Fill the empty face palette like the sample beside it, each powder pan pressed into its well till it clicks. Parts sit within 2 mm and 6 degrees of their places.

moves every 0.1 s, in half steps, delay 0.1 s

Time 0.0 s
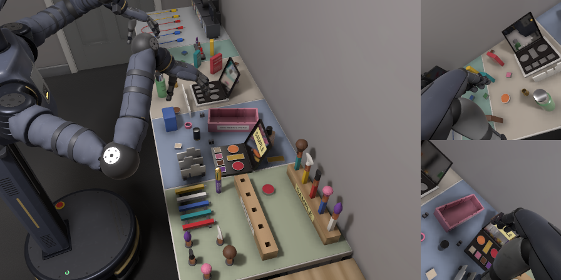C545 R472665468500600500592500538096t515488623i521606624m504606625r487607622l472604602e436654388 L422669566500600500408500462096t515512623i521394624m504394625r487393622l472396602e343653606

hold
Rm500498500
Ri498500500m500481499r500489501l500498501
Ri496500500m500456485r500458494l502476507
Ri495500500m502445462r502437467l506446496
Rm502459456r503450448l507439468
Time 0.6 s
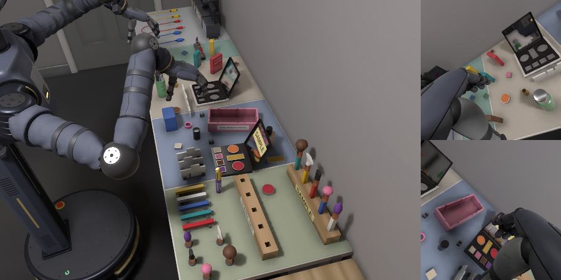C545 R472665468500600500592500538086t515488623i518605624m504572617r487577620l473589608e436654388 L422669566500600500408500462096t515512623i521394624m504394625r487393622l472396602e343653606

Ri498500500m502483469l505462455
Rl501489465
Rm500499494l500500486
Rt500501500i500499500m500500496r500500495l500501494
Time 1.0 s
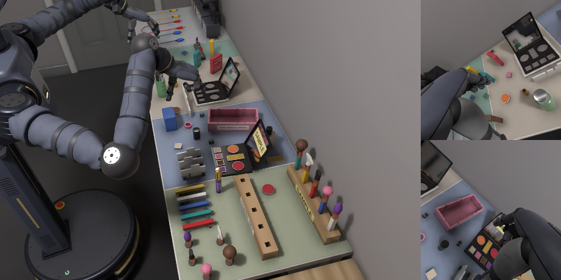C545 R472665468500600500592500538072t515488623i516605624m506544578r490540571l478538564e436654388 L422669566500600500408500462096t515512623i521394624m504394625r487393622l472396602e343653606

R496514499502492500500t500509501i500491501
R492534501502480500500t500513501i500489501
R488548500504472501500t500515501i500485501
R488552500504468501500t500513500i500486500
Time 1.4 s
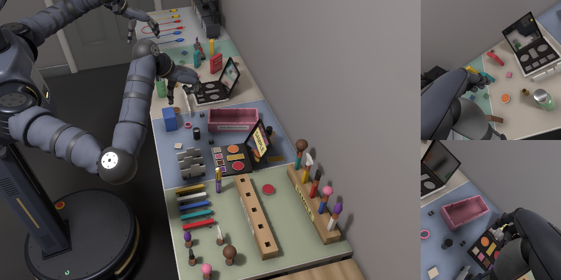C545 R470671469500600502587500550053t515501624i516593625m506544575r490540566l478539560e434658384 L422669566500600500408500462096t515512623i521394624m504394625r487393622l472396602e343653606

R488554500504468503500t500513500i500487500
R488554502506468503500t500514500i500488500
R488554502506468503500t500513500i500489500
R488554500504468503500t500502500i500497500m500500499l500500499
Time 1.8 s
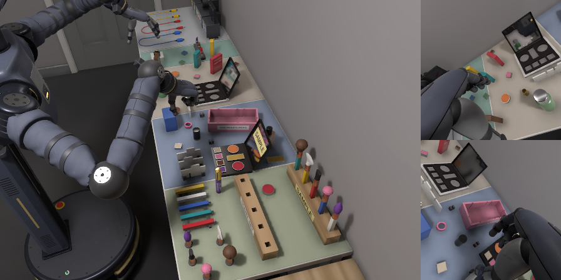C545 R467683469497600504572499569028t515517624i516576625m506544575r490540566l478539560e429663378 L422669566500600500408500462096t515512623i521394624m504394625r487393622l472396602e343653606

R488554500504468503500t500505499i500493499m500500497r500500498l501500498
R488554500504468503500t500502500i500498500m500499500r500501500l501500500
R488554502504468503500t500503500m500500501
R488554502504466503500i500498500m500500501
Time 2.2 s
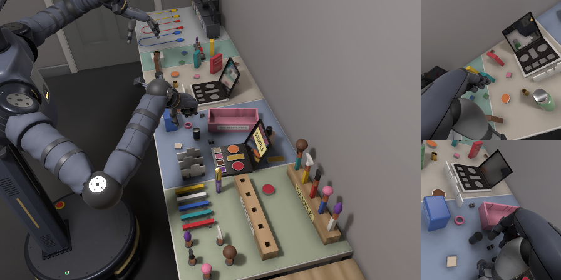C545 R464695470494600506553498585022t515520624i516573625m506543574r490540566l479539559e425667374 L422669566500600500408500462096t515512623i521394624m504394625r487393622l472396602e343653606

R490554503504468503500t500506499i500493499m500500498r500500498l500501498
R488554502503468505500t500502500i500498500m501500500r500500499l499500500
R488554502503468505500t500499500i499502500m500500501r499500500
R488554502501468504500r500500501l500500501
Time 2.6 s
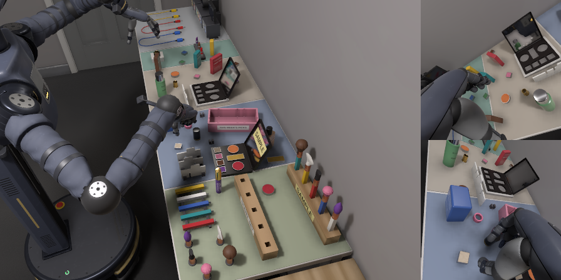C545 R462706470490599506533497594018t515523624i516569625m507543573r490540565l478539559e424671374 L422669566500600500408500462096t515512623i521394624m504394625r487393622l472396602e343653606

R488554502502470502500t500498500e501516510
R490552503502474502500
R492544501502482502500
R492536501
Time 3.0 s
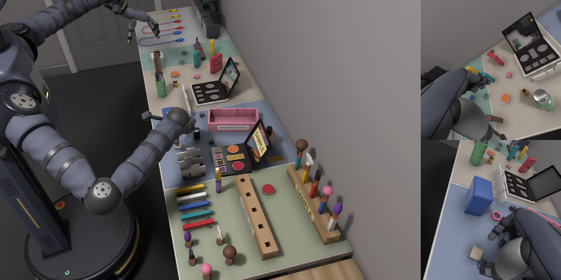C545 R459718471487599505512496599022t515521624i515572625m506543574r490540566l479539560e423676377 L422669566500600500408500462096t515512623i521394624m504394625r487393622l472396602e343652606

R494524501
hold
hold
R500502500t500501500
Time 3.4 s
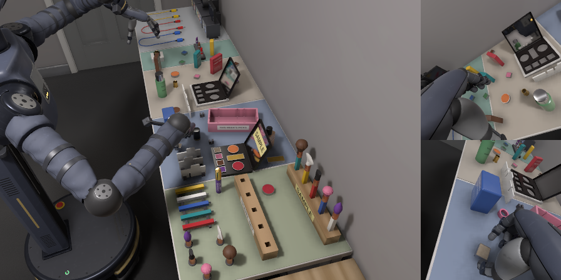C545 R459722471486599505511496599022t515521624i515572625m506543574r490540566l479539560e423677377 L422669566500600500408500462096t515512623i521394624m504394625r487393622l472396602e343652606

R500514500498500500500t500505500i500496500
R500526502
R500520502
Rt500503500i500496500
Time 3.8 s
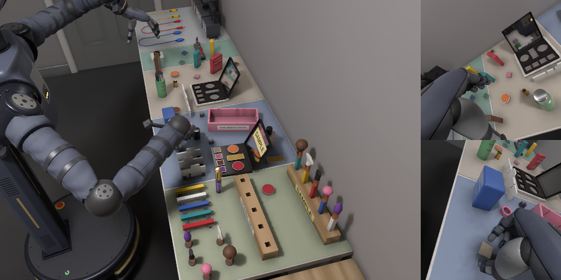C545 R459726471486599505511497599015t515526624i515569625m506543574r490540566l479539560e423679378 L422669566500600500408500462096t515512623i521394624m504394625r487393622l472396602e343652606

Rt500503500
Rt500503500i500496500
Rt500503500i500496500
Rt500503500i500496500
Rt500501500i500499500
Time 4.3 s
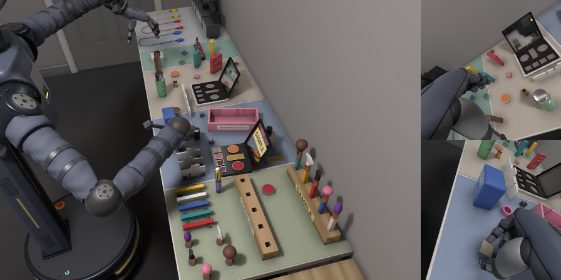C545 R459725471487599505511497599011t515528624i515565626m506543574r490540566l479539560e423679378 L422669566500600500408500462096t515512623i521394624m504394625r487393622l472396602e343652606

Rt500505499i501495499m500500498r500500499l500500499
Rt500509497i501491497m500500497r500500497l501500497
Rm500500497
R500494500t501510497i501490497m500500497r500500497l501500497
R502468500500502500500t501510498i501491498m500500497r500500497l500500498
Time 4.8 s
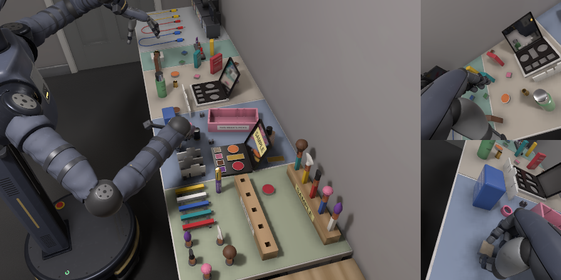C545 R459725471486599505511497599009t515529624i515564625m506543571r490540563l479539557e423679378 L422669566500600500408500462096t515512623i521394624m504394625r487393622l472396602e343652606

R506436499500508500500m500500497l500500498
R508410497500518500500m500500497r500500497l500500498
R510398497500524500500
R514396512498528500500m500500497r500500497l500501498
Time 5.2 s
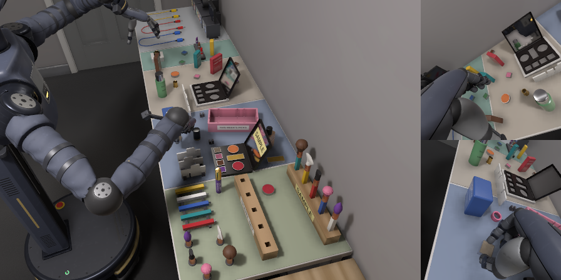C545 R460710471487599506520497598009t515530624i515564625m506544567r491540560l479540554e424672376 L422669566500600500408500462096t515512623i521394624m504394625r487393622l472396602e343652606

R518402533500530502500
R517424563500530502500m500500497r499501498l500501498e541476550
R516450589500528500500
R514472603500528500500
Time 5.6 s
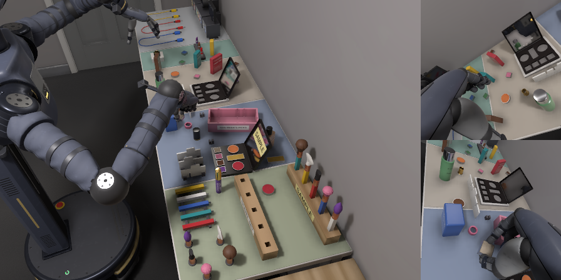C545 R464691480488599508542498591009t515530624i515564625m506544564r490541557l479541552e433668386 L422669566500600500408500462096t515512623i521394624m504394625r487393622l472396602e344653606

R513488607498530500500m500501499r500501499l500501499
R513496609500530500500
R511500611500530500500
R511502611500530498500r500502499
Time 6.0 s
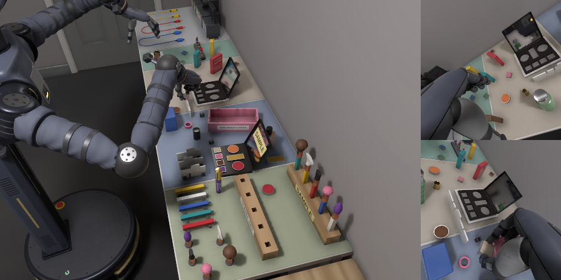C545 R467689504489599510560498580010t515530624i515564625m506545563r490542556l478542551e440667409 L422669566500600500408500462096t515512623i521394624m504394625r487393622l472396602e344653606

R511502611500530498500
R511500611500530500500
R509502608500530500500
R511506609500530498500e488478613
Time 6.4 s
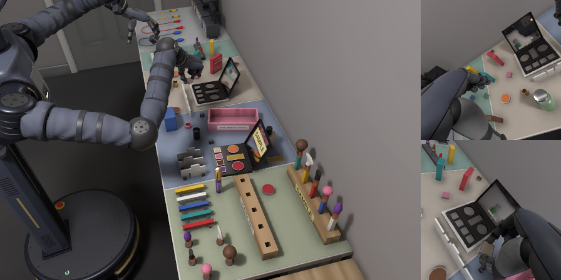C545 R469689528492599512577499564010t515530624i515564625m506545563r490543556l478542551e441665434 L422669566500600500408500462096t515512623i521394624m504394625r487393622l472396602e344653606

R511516607500530498500
R510534600500530500500
R508556590500530500500
R506580570500530500500e461498579
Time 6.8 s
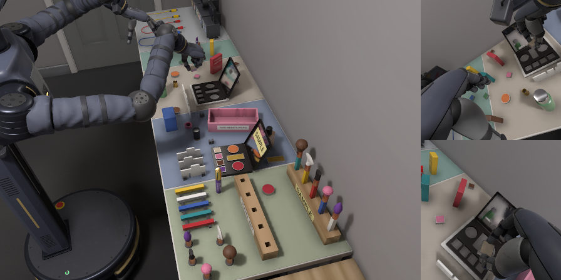C545 R472694551494599513589499545010t515530624i515564625m506545563r490543556l478542551e434663458 L422669566500600500408500462096t515512623i521394624m504394625r487393622l472396602e344653606

R504596545500528498500e470494558
R505592521502524498500e479502537
R503582506502520500500e480516526
R502564500e486518514
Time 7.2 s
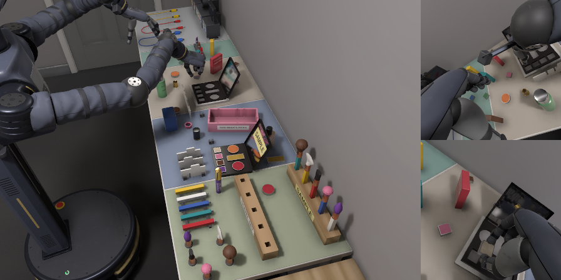C545 R472710560497599514596499529010t515530624i515564625m506545563r490543556l478542551e430662467 L422669566500600500408500462096t515512623i521394624m504394625r487393622l472396602e343653606

R500544500500504500500
R500524498
hold
hold
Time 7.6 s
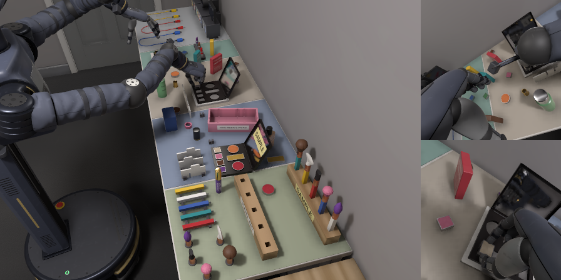C545 R473721560498599514597499523010t515530624i515564625m506545563r490543556l478542551e427665469 L422669566500600500408500462096t515512623i521394624m504394625r487393622l472396602e343653606

hold
R500502498502498500500
hold
R502504498502500500500
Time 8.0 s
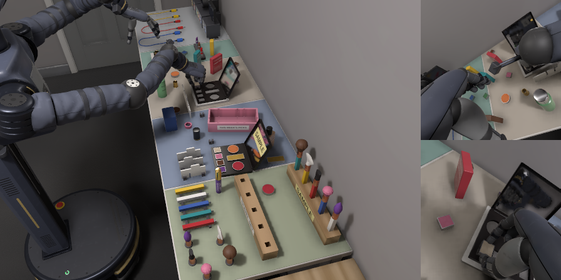C545 R473721560497599515597499524010t515530624i515564625m506545563r490543556l478542551e428666469 L422669566500600500408500462096t515512623i521394624m504394625r487393622l472396602e343653606

hold
hold
hold
R500502500t501505499i501495499
R500506498t500501500i500499500
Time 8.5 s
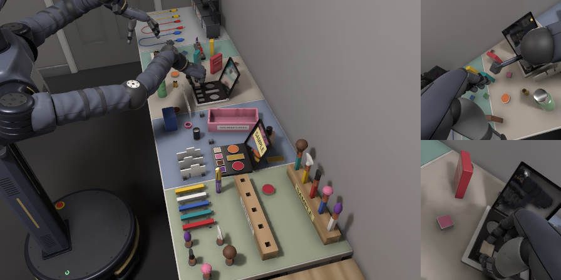C545 R473721560497599516597499524010t515530624i515564625m506545563r490543556l478542551e428666469 L422669566500600500408500462096t515512623i521394624m504394625r487393622l472396602e343653606

Rt500498500i500501500
Rt500497500i500503500
Rt500497500i500503500
hold
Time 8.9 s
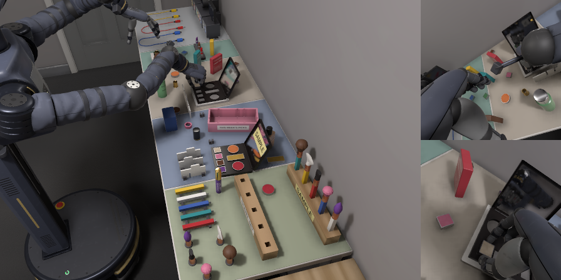C545 R473722560497599516597499524013t515527624i515567626m506545563r490543556l478542551e428666468 L422669566500600500408500462096t515512623i521394624m504394625r487393622l472396602e343652606

Rm500499503r500498502l500499502
Rt500499500m500499507r500499504l500499503 Li499500500m500507500r500502500
Rm500498507r500498507l501497504 Li497500500m500533494r500520501l501508504
Rt500499500m500500507l501499505 Li495500500m501555473r501552487l503537506
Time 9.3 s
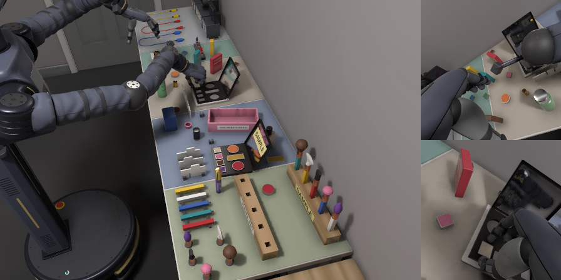C545 R473722560497599516597499524015t515526624i515569626m506543569r490541560l478540554e428667468 L422669566500600500408500462096t515512623i520394624m504406625r488399622l472397603e343653606

Rr500500504 Li495500500m502550457r502562457l507561486
Rm500500502r500500502l500500503 Lm502527461r502541447l506553460
Rm500501502r500500502 Ll505526456
Rl500500502 Lm500502493r501501488l501503474
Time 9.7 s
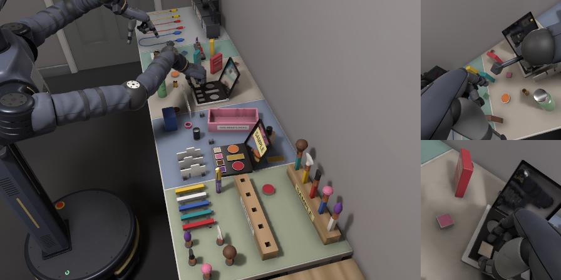C545 R473722560497599516597499524016t515525624i515569626m507543573r490541564l479539558e428667468 L422669566500600500408500462072t515512623i515395624m506455582r490460575l479461579e343653606

Rr500500502 Lm500501495r500500498l500500492
Rr500499501 Lm500500496r500500498l500500498
Lr500500498l500500498
Lr500500498
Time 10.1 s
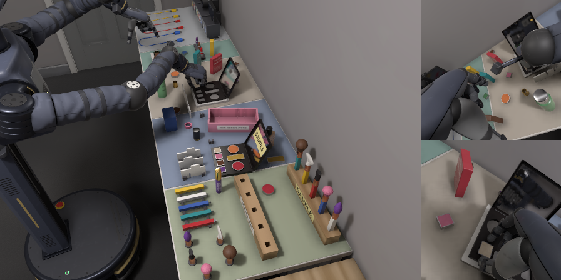C545 R473722560497599516597499524016t515525624i515569626m507544574r490540566l478540559e428667468 L422669566500600500408500462072t515512623i515395624m506456575r490460567l479461562e343653606

Lr500500498l500500498
Lt500499500i500502501l500500498
R500480500 Lt500491502i500515502
R500448500500498500500 Lt500488501i500517501
R500418500498496498500 Lt500485501i500513500
R498398500496494499500e514442498 Lt500489500i500510500
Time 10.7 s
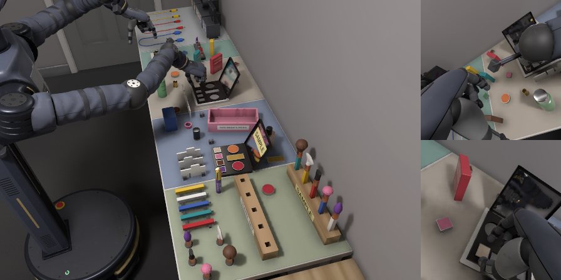C545 R473715560498599515597499525016t515525624i515569626m507544574r490540566l478540559e430662467 L422669566500600500408500462054t515502625i515410625m506456575r490460566l478461560e343653606

R497390494496492499500e518428488 L512504504500504500500t500489500i500513500
R499392482496492499500e521428481 L533514513500512500500t500488500i500512500
R499402462496492499500e528440459 L554524518500518500500t500489500i500506500
R500414439496490499500 L570530522500522498500t500490500i500505500
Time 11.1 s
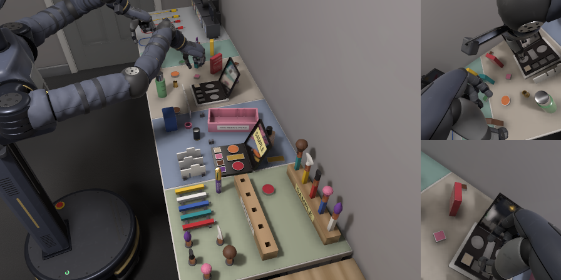C545 R473694558498599513596498530016t515525624i515569626m507544574r490540566l478540559e433650465 L425670567500600500406500466035t515490625i515423625m506456575r490460566l478461560e344653605

R499434419496490501500 L575530525500524498500t500501500i500503500
R497456403496492501500 L577532527500524498500t500497499i501509499m500500498r500500498l501500498
R497474393496492499500 L577534527500524498500t500500499i500501500m500500499r500499500l500500499
R495488388494492499500 L577536527501526496500t500495499i500503499r500500499
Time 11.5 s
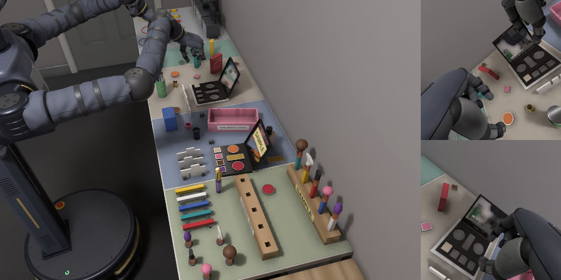C545 R472679542498599510593499536016t515525624i515569626m507544574r490540566l478540559e440644448 L441677573500600500402500483026t515484625i515428625m506456574r490460566l479461560e350657603

R495496388494490499500 L575540527501526496500t499497500i499498500m500500501r500500501
R497496389496490499500 L571546524500526498500t500497500i500502500
R497496389496492501500 L564556521500526498500t500494499i500506499m500500498r500500498l501499498
R495498388496492501500 L556562518501524496500t500501500i500499500m500500501r500500501l501500500
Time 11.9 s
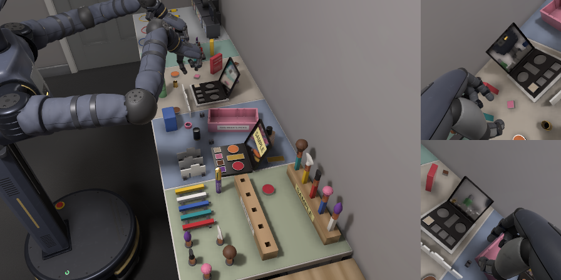C545 R471677514499600506590498543016t515525624i515569626m507544574r490540566l478540559e444645418 L460687579501600499400501505021t515479624i515430625m506456574r490460566l478461559e361662596

R495498388494492499500 L548570517501524496500t500501501m500500501r500500501
R495496388494492499500 L539576513500526498500
R495496390496490499500 L529578508500524498500l500500501e524522475
R495496390496490499500 L520578505500522498500
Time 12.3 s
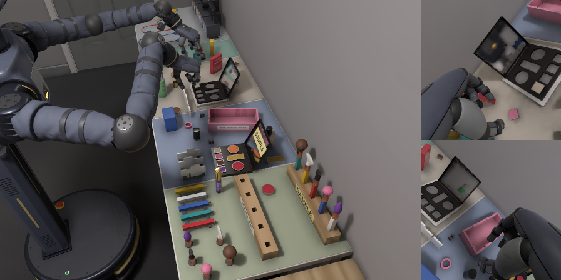C545 R470676490499600503587499549016t515525624i515569626m507544574r490540566l478540559e439647395 L469703582502600499403502524021t515479624i515429625m506456574r490460566l479461559e368667590

R496496398496492499500 L510570503500518498500
R496496413496494499500e458496423 L504560501500514498500
R497496433e466492443 L502548500500510498500
R499498451 L500538500
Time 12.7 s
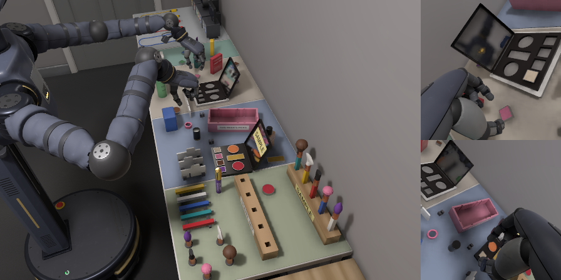C545 R469675469501600501585499553016t515525624i515569626m507544574r490540566l478540559e430646377 L472718583503600499407503536021t515479625i515428625m506456574r490460566l479461560e370673586

R498500471 L500522500
R499500490
hold
hold
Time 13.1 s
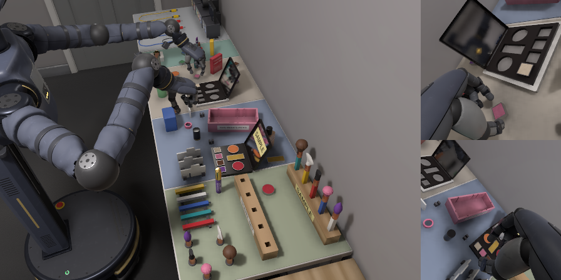C545 R469675463500600500585500553016t515525624i515569626m507544574r490540566l478540559e428646374 L472722583503600499407503537021t515479625i515428625m506456574r490460566l479461560e370674586

L500502502t500498500
L500516502t500494500i500503501
L500526500
L500520500t500494500i500504500
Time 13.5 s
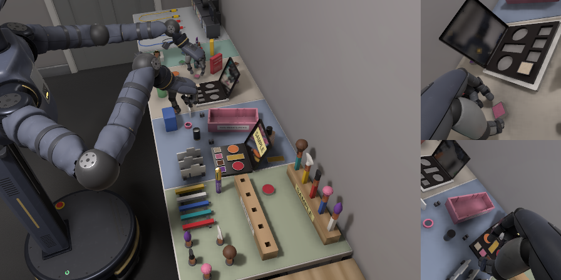C545 R469675464500600500585500553016t515525624i515569626m507544574r490540566l478540559e428646374 L472723583503600499407503537019t515477625i515429625m506456574r490460566l479461560e371674585

L500506500t500495500i500507500
Lt500495500
Lt500495500i500506500
Lt500497499i500504499
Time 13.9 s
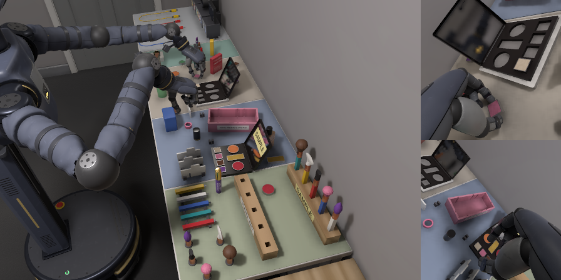C545 R469675464500600500585500553016t515525624i515569626m507544574r490540566l478540559e428646374 L472725583503600499407503537010t515471625i515435626m506456574r490460566l479461560e371675585

Lt501493497i501508497m500500498r500500498l500500498
Lt501490496i502511496m500500497r500500497l501500497
Lm500500497r500500497
Lt501489497m500500497r500500497l501499497
Lm500500497r500500497
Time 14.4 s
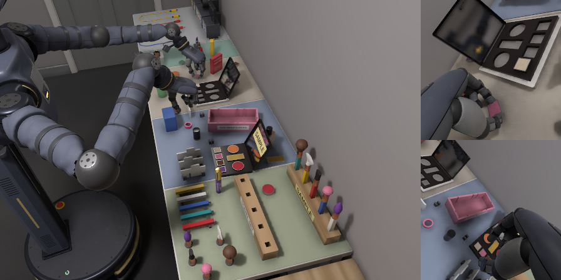C545 R469675464500600500585500553016t515525624i515569626m507544574r490540566l478540559e428646374 L472726583503600499407503537009t515470624i516436625m506456571r490460563l479461557e371675585

L500496500m500500497r500500497l500500498
L500474500500496500500m500500497r500500497l500500498
L500450498500492500500
L500442488500482500500m500500497r500499497l500499498
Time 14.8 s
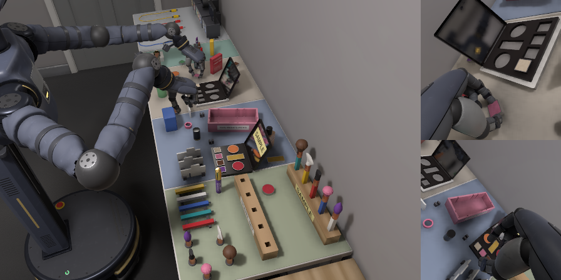C545 R469675464500600500585500553016t515525624i515569626m507544574r490540566l478540559e428646374 L472722583503600499406503535009t515470624i516436625m506456568r490460560l479460554e370674586

L499446476500472502500
L504464458500468502500m500500497l500499498
L506480442500466500500r500499499
R500500498 L507492432500466502500e511494493
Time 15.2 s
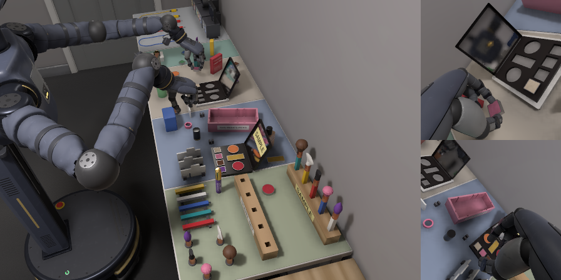C545 R469675464500600500585500553016t515525624i515569626m507544574r490540566l478540559e428646374 L472712576503600499401503515009t515470624i516436625m507456564r490459557l478459552e369671588

L507498432500466502500m500499499r499499499l500499499
L507504432500466502500
L507512434500466502500
L506526444500470502500r500498499
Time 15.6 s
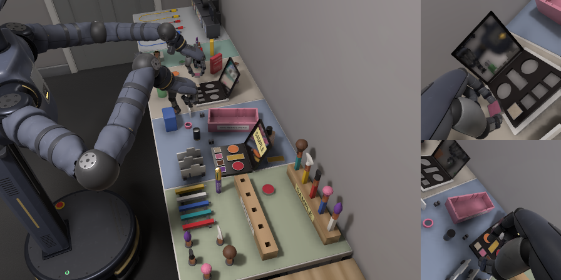C545 R469675463500600500585500553016t515525624i515569626m507544574r490540566l478540559e428646374 L474712561502600500401502489010t515470624i516436625m507455563r490458556l478458551e373672584

L504536456500476500500
L502536472500486500500
L502530488
L500516498
